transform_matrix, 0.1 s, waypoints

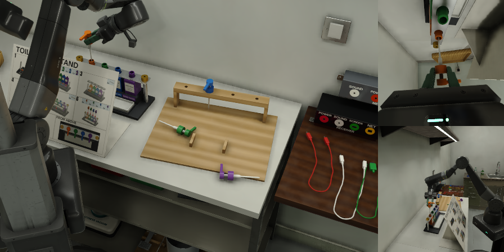R 559 -247 1079, 37 74 -56, -89 45 0, 28. Base. Camera -1065 -189 2095, 71 -19 -67, -25 -97 1
matrix: -0.250 -0.893 0.374 0.559 -0.496 0.450 0.742 -0.247 -0.831 0.000 -0.556 1.079; gripper: 0.028
base: 0.000 0.000 0.000

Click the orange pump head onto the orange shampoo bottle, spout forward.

matrix: -0.258 -0.889 0.379 0.559 -0.501 0.458 0.734 -0.247 -0.826 0.000 -0.564 1.055; gripper: 0.027
base: 0.000 0.000 -0.001
